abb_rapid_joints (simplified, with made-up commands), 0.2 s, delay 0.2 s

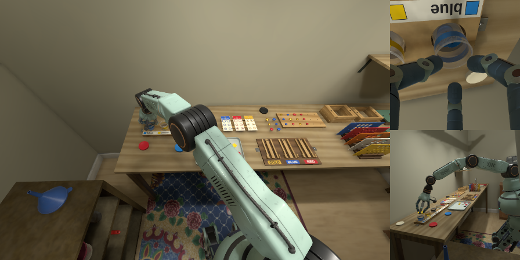R joints -31 62 47 -5 41 -22, 652 405 88, 34 21 -92, 50 78 36, 32, tips 0 -24 147, 21 12 147, -21 12 147. Torso joints 271. Base. Camera 48 201 734, 61 -7 -79, -12 -99 0
MoveAbsJ [-30.9,62.1,46.7,-5.5,41.0,-22.2], v10, fine, tool0;
g_MoveTo 31.9;
Set_thumb [0.0,-24.2,146.6];
Set_index [20.8,12.1,146.6];
Set_middle [-20.6,11.6,146.6];
Set_torso [271.5];
Set_base [0.0,0.0,0.0];

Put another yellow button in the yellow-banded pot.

MoveAbsJ [-27.2,53.0,64.4,-3.5,35.6,-27.2], v400, fine, tool0;
g_MoveTo 33.6;
Set_thumb [0.0,-24.4,146.7];
Set_index [21.3,12.4,146.6];
Set_middle [-21.1,11.8,146.7];
